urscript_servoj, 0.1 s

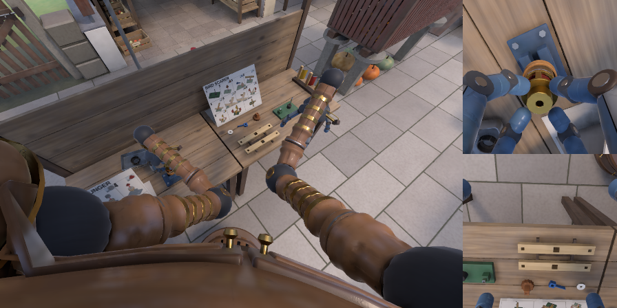R joints -28 37 46 91 -29 -116 -114, 718 -269 331, 0 0 -100, 0 100 0, 195, tips 0 -110 179, 109 0 179, 0 109 179, -109 0 179. L joints -53 31 106 110 -30 -99 4, 475 432 164, 0 -1 -100, -43 -90 1, 39, tips 0 29 179, 29 0 179, 0 -29 178, -29 0 179. Torso joints 629. Base. Camera 103 10 1056, 48 8 -87, 16 -99 0
servoj([-0.4972, 0.6475, 0.7983, 1.5926, -0.5014, -2.0199, -1.9965]) # right
rq_move(0) # right
set_thumb([0.000, -0.110, 0.179]) # right
set_index([0.109, 0.000, 0.179]) # right
set_middle([0.000, 0.109, 0.179]) # right
set_ring([-0.109, 0.000, 0.179]) # right
servoj([-0.9243, 0.5484, 1.8424, 1.9149, -0.5203, -1.7337, 0.0742]) # left
rq_move(204) # left
set_thumb([0.000, 0.029, 0.179]) # left
set_index([0.029, 0.000, 0.179]) # left
set_middle([0.000, -0.029, 0.178]) # left
set_ring([-0.029, 0.000, 0.179]) # left
set_torso([0.629])
set_base([0.000, 0.000, 0.0000])

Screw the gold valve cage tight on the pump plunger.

servoj([-0.8589, 0.6844, 1.8924, 1.9141, -0.6429, -1.6466, 0.4247]) # left
rq_move(205) # left
set_ring([-0.028, 0.000, 0.179]) # left
set_base([0.000, 0.000, 0.0003])
